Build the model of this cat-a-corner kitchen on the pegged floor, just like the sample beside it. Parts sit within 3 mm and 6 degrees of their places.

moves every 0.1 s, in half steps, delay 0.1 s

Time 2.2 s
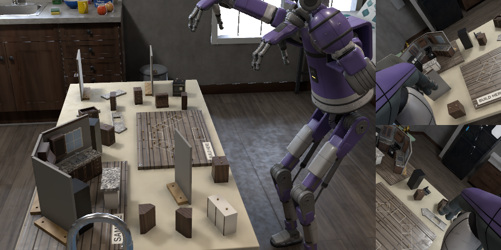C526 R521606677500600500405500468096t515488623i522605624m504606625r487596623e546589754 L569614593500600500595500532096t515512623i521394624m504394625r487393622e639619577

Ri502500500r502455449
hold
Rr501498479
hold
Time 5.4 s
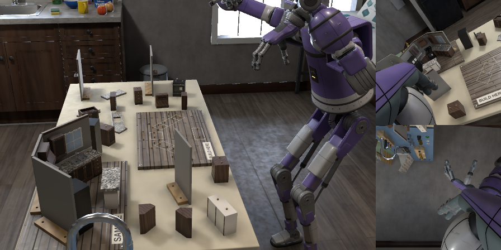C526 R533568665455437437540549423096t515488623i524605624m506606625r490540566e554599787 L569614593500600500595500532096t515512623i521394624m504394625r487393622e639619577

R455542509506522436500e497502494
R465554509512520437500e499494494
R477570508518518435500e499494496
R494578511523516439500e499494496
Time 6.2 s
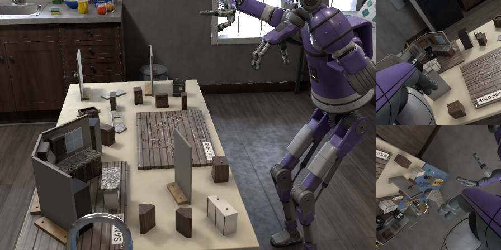C526 R526600672415520451553527420096t515488623i524605624m506606625r490540566e554599785 L569614593500600500595500532096t515512623i521394624m504394625r487393622e640619577

R565574530537498448500e499494494
R574568537539494450500
R581558540540488454500
R584546543537486458500
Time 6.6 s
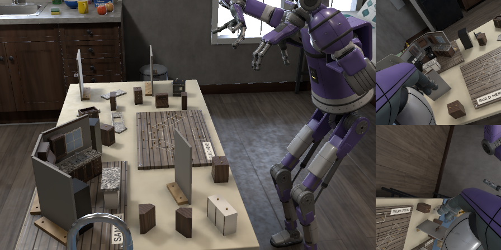C526 R541618679433562461566526429096t515488623i524605624m506606625r490540566e554598785 L569614593500600500595500532096t515512623i521394624m504394625r487393622e639619577

R584536547535484459500
R583526549535482461500e497498496
R579518550532480465500e500494498
R573508549530480468500e500492498
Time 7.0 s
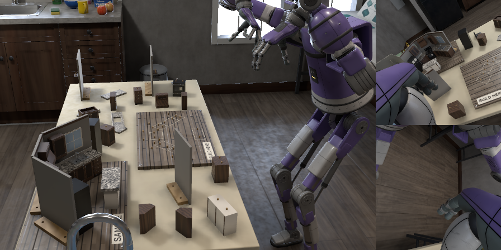C526 R561626690459587474581521445096t515488623i524605624m506606625r490540566e553598784 L569614593500600500595500532096t515512623i521394624m504394625r487393622e639619577

R566502548527480470500e499496496
R560498546525480473500e498498498
R551492543522482475500
R544490540518482478500
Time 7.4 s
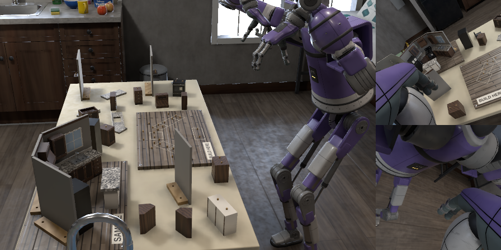C526 R576627702482597487592512462096t515488623i524605624m506606625r490540566e553597783 L569614593500600500595500532096t515512623i521394624m504394625r487393622e639619577

R537490536515484481500
R530490529513486485500
R525490524512488488500
R518492519508492490500e502494502
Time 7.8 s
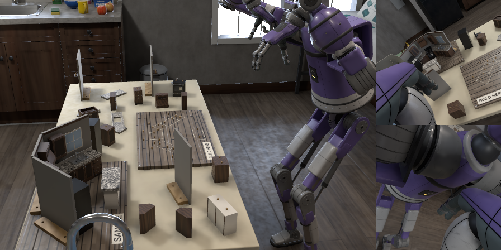C526 R584625709495600496597503474096t515488623i524605624m506606625r490540566e553597783 L569614593500600500595500532096t515512623i521394624m504394625r487393622e640619577

R510494512505494493500
R505498507503496495500
R502500502
hold
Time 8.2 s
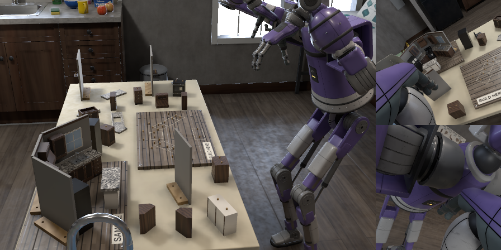C526 R587624712500600500598500478096t515488623i524605624m506606625r490540566e553596783 L569614593500600500595500532096t515512623i521394624m504394625r487393622e640619577

hold
Rt500505501i500491501m500494500 L511496496
Rt500511501i500486501m500489500 L524494487500502500500e538484497
Rt500511501i500486500m500488500 L545510477500506500500
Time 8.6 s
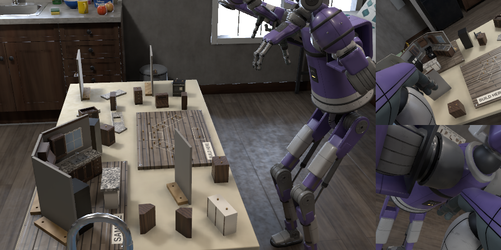C526 R587624712500600500598500478096t515491624i524600625m506603625r490540566e553596783 L571613592500600500595500531096t515512623i521394624m504394625r487393622e641618577

R502498500t500513500i500495500m500488500 L561530470500510500500
R506490497500498500500t500505500i500496500m500495500 L561540470500510500500
R508482490500492502500t500506500m500495500 L558538471500510500500e632456528
R518484478500480502500t500504500i500496500m500499500 L556538473500510500500e620446542
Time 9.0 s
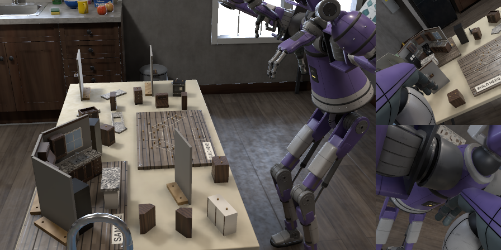C526 R587622711500600500598500480072t515503624i524590625m506591625r490540566e553596782 L583620586500600499597500525096t515512623i521394624m504394625r487393622e664614577

R526488466500472500500t500510500i500494500m500495500r500500498 L556540471502510500500
R524494467500476500500t500502500i500499500m500499500r501500500 L557546469500510500500
R518498476500484500500t500498500i500501500m500499500r500500501 L559552468500510500500
R510500490i500503500 L543542480500508500500
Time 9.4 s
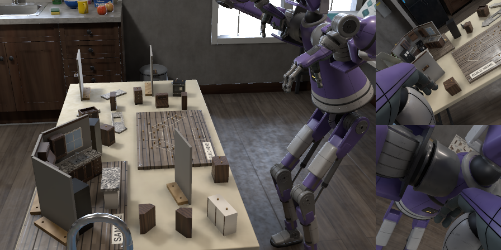C526 R592620705499600500600501497062t515509624i524585625m506588625r490540565e549592770 L596630579500600499599500517096t515512623i521394624m504394625r487393622e688604587

R504500497500498498500 L522528490
R498500500t500499500 L509516496
hold
hold
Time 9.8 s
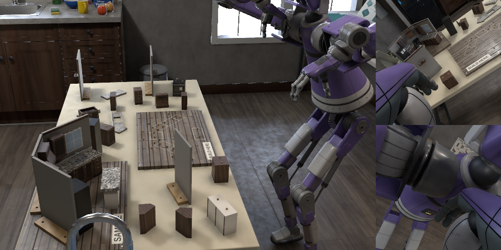C526 R593620704500600500600500499067t515506624i524588625m506588625r490540566e548592767 L600635577500600500599500514096t515512623i521394624m504394625r487393622e696602593

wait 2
B502503499
B505506499
B507508498
B509511497
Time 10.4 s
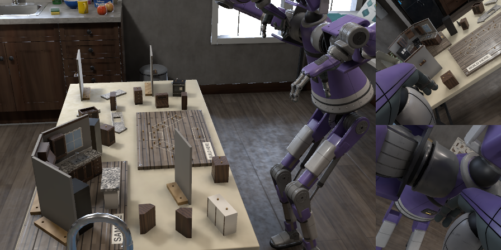C526 R593620703500600500600500499067t515506624i524588625m506588625r490540566e548592766 L600635576500600499599500514096t515512623i521394624m504394625r487393622e695602591

B512514496
B514516496
B516519496
B517521495
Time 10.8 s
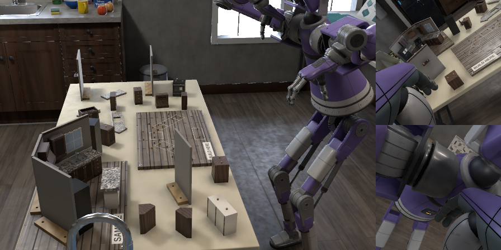C526 R590620697500600500600500498067t515506624i524588625m506588625r490540566e545592760 L596635569500600499599500513096t515512623i521394624m504394625r487393622e691602584

B519524494
B521526494
B523528493
B525529493
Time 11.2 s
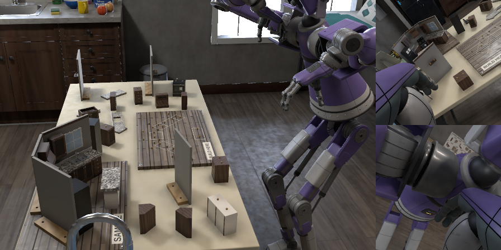C526 R585620685500600500600500496067t515506624i524588625m506588625r490540566e542592750 L589635558500600499599500511096t515512623i521394624m504394625r487393622e684602571

B527532492
B528533492
B529535491
B529535491
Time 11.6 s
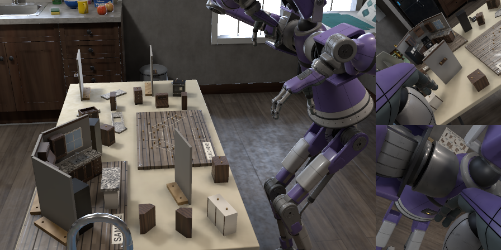C526 R578620670500600500600500494067t515506624i524588625m506588625r490540566e536592735 L578635543500600499600500509096t515512623i521394624m504394625r487393622e674602553

B531537491
B532538491
B532539491
B532539491
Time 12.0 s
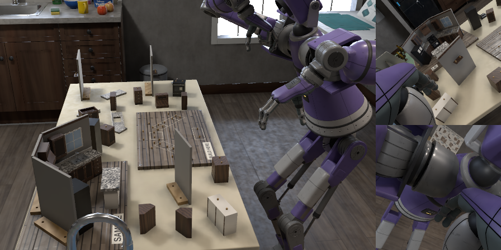C526 R569620653500600500600500491067t515506624i524588625m506588625r490540566e529592719 L566635525500600499600500506096t515512623i521394624m504394625r487393622e662602533

B533539490
B533539490
B532538491
B532539491
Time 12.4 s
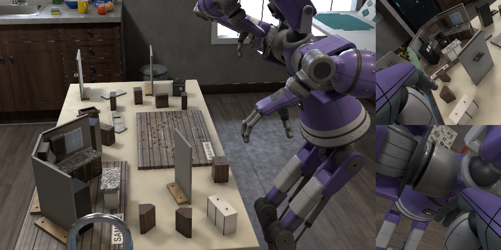C526 R559620634500600500599500488067t515506624i524588625m506588625r490540566e521592702 L552635506500600500600500503096t515512623i521394624m504394625r487393622e649602512

B532538490
B531537491
B530536491
B529535491
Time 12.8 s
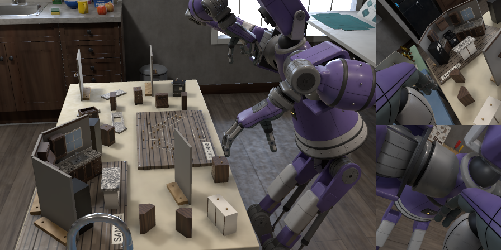C526 R549620616500600500599500485067t515506624i524588625m506588625r490540566e513592685 L539635489500600500600500501096t515512623i521394624m504394625r487393622e635602491

B528533492
B527532493
B525531493
B524530492
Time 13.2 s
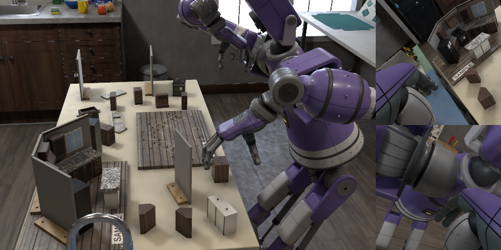C526 R539620601500600500598500483067t515506624i524588625m506588625r490540566e505592671 L526635474500600500600500498096t515512623i521394624m504394625r487393622e623602474

B523527493
B520524494
B519523495
B517520495
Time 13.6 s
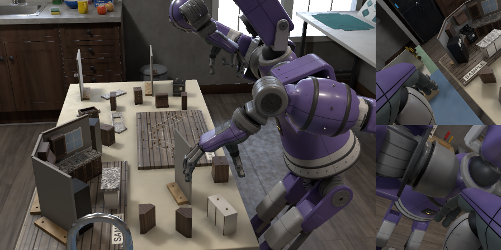C526 R532620588500600500598500481067t515506624i524588625m506588625r490540566e499592659 L515635462500600500600500496096t515512623i521394624m504394625r487393622e612602460

B514517496
B512515496
B510512497
B508510498
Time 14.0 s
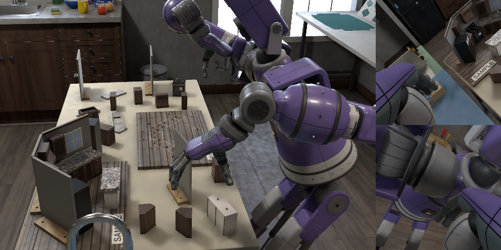C526 R526620580500600500598500479067t515506624i524588625m506588625r490540566e495592651 L509635454500600500600500495096t515512623i521394624m504394625r487393622e605602451

B506507498
B503504499
hold
hold
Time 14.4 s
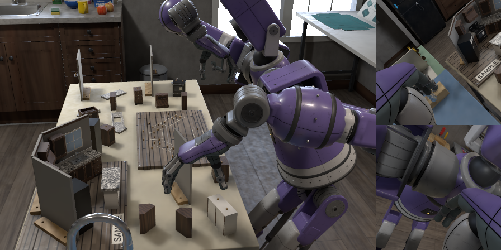C526 R524620577500600500598500479067t515506624i524588625m506588625r490540566e493592648 L505635451500600500600500494096t515512623i521394624m504394625r487393622e602602447

hold
hold
hold
hold
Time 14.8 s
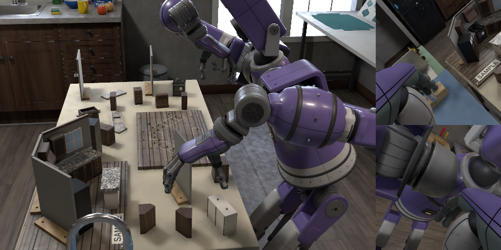C526 R524620577500600500598500479067t515506624i524588625m506588625r490540566e493592648 L506635451500600499600500494096t515512623i521394624m504394625r487393622e602602447

hold
R503512495
R504530491500496500500
R506554489500492500500
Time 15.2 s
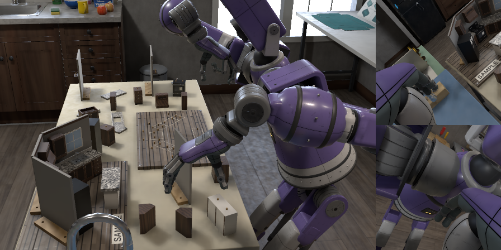C526 R525622576500600500598500479067t515506624i524588625m506588625r490540566e493592648 L506635451500600499600500494096t515512623i521394624m504394625r487393622e602602447

R507578484500488500500e480534479
R509600482500484500500e476540472
R511608482500482500500e476548470
R511614482498480500500e475560464
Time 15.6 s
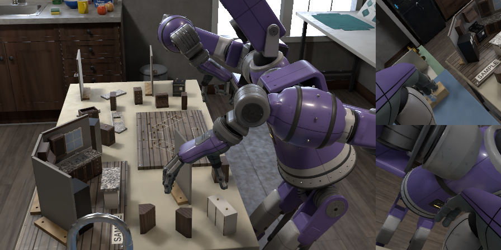C526 R526640573500600500599500489067t515506624i524588625m506588625r490540566e488599643 L506635451500600500600500494096t515512623i521394624m504394625r487393622e602602447

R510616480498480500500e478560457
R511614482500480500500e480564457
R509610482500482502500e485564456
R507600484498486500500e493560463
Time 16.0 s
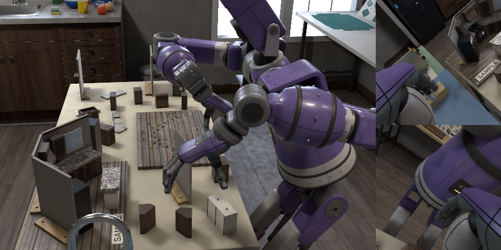C526 R529666569501600501600499505067t515506624i524588625m506588625r490540566e483613634 L506635451500600499600500494096t515512623i521394624m504394625r487393622e602602447

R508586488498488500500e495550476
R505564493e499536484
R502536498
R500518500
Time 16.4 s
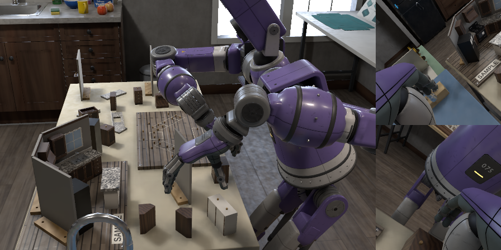C526 R530683566500600500599500512067t515506624i524588625m506588625r490540566e482624628 L506635451500600499600500494096t515512623i521394624m504394625r487393622e602602447

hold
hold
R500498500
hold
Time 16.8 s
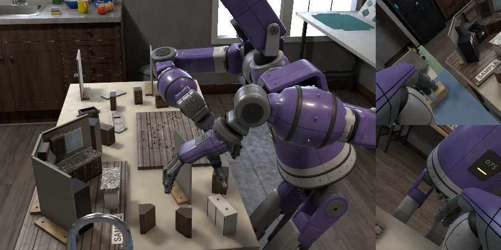C526 R530684566500600500599500511067t515506624i524588625m506588625r490540566e482626628 L506635451500600499600500494096t515512623i521394624m504394625r487393622e602602447

hold
hold
R500492500t500495500i500506500m500506500
R500482500
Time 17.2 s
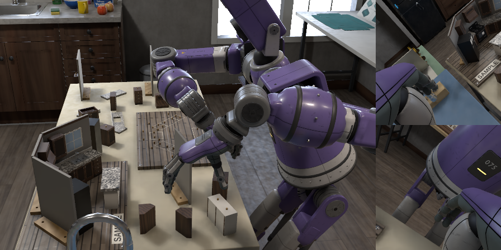C526 R530684566500600500599500511067t515506624i524588625m506588625r490540566e482626628 L506635451500600500600500494096t515512623i521394624m504394625r487393622e602602447

R500478500
R500482500t500498500i500501500m500501500
R500490500
R500496500
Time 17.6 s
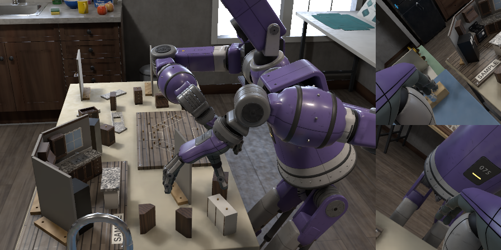C526 R530680566500600500599500511078t515501624i524593625m506593625r490540566e482624628 L506635451500600500600500494096t515512623i521394624m504394625r487393622e602602447

hold
hold
hold
B496495500
B489488499
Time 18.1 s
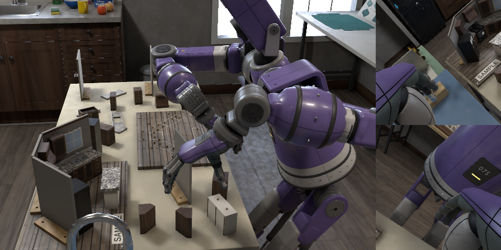C526 R530679566500600500599500511078t515500624i524593625m506593625r490540566e482623628 L506635451500600500600500494096t515512623i521394624m504394625r487393622e602602447

B483480499
B478474498
B474471498
B473470498
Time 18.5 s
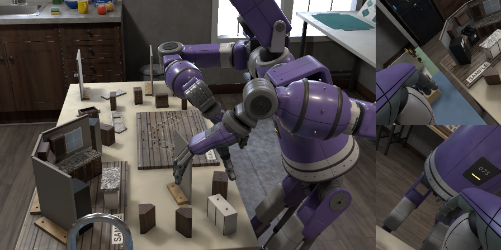C526 R537679577500600500599500511078t515500624i524593625m506593625r490540566e488623637 L512635462500600500600500494096t515512623i521394624m504394625r487393622e607602456

B476472499
B481477499
B487485499
B494494499
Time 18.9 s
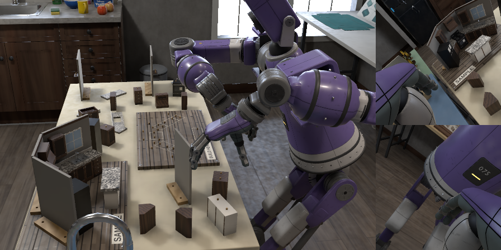C526 R546679590500600500599500511078t515500624i524593625m506593625r490540566e497623651 L521635475500600499600500493096t515512623i521394624m504394625r487393622e616602469

hold
hold
hold
hold
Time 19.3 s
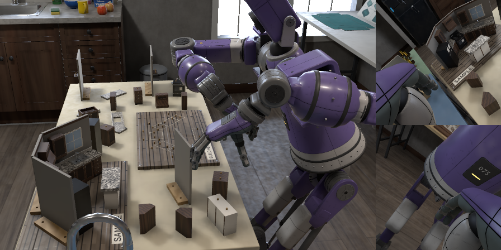C526 R546679590500600500599500510078t515500624i524593625m506593625r490540566e499623653 L521635475500600500600500493096t515512623i521394624m504394625r487393622e617602470

hold
hold
hold
R495496487500504500500
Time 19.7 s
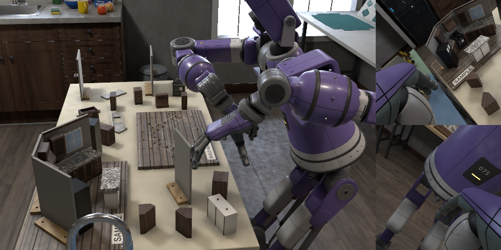C526 R546679590500600500599500510078t515500624i524593625m506593625r490540566e498623652 L521635475500600500600500493096t515512623i521394624m504394625r487393622e617602470

R491492473500512500500
R484494460500532500500
R480498451500550500500
R480500447500560500500e501494506
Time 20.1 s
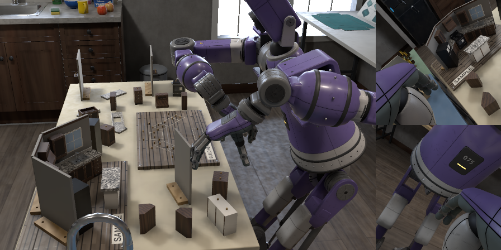C526 R543678583500600500600500493078t515500624i524593625m506593625r490540566e498623651 L521635475500600500600500493096t515512623i521394624m504394625r487393622e617602470

R479500443500568500500e500488510
R479498445498568500500e501488506
R482500446498566500500e500486502
R482500448500562500500
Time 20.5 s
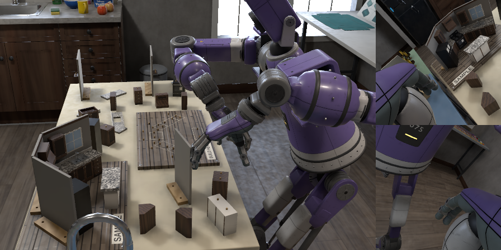C526 R539678571500600500584500446078t515500624i524593625m506593625r490540566e498621652 L521635475500600499600500493096t515512623i521394624m504394625r487393622e617602470

R483500452500558500500
R484500458498552500500
R487500462498548500500
R487500464498544502500
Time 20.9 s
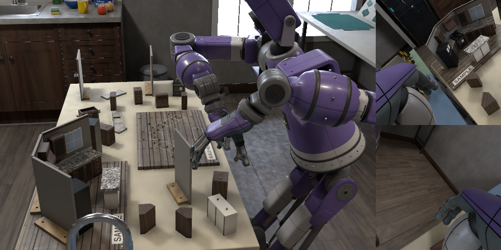C526 R535678561500600500555500416078t515500624i524593625m506593625r490540566e498618650 L521635475500600499600500493096t515512623i521394624m504394625r487393622e617602470

R489502465500542500500
R487502466500544500500
R487502464500544500500
R487504464500544500500
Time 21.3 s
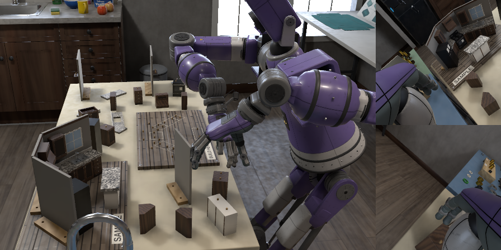C526 R532679554500600500525500403078t515500624i524593625m506593625r490540566e497617645 L521635475500600499600500493096t515512623i521394624m504394625r487393622e617602470

R487506462500546500500e499520462
R486510460498542500500e500522459
R487516462498536500500
R491520475500520500500
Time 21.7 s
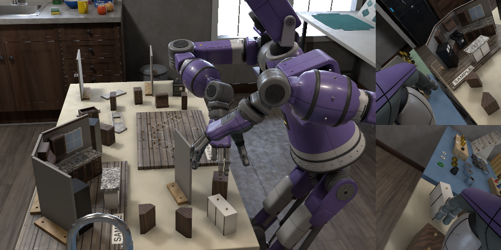C526 R529680545500600500493500400078t515500624i524593625m506593625r490540566e497621637 L521635475500600499600500493096t515512623i521394624m504394625r487393622e617602470

R496522489
R499514496
hold
hold
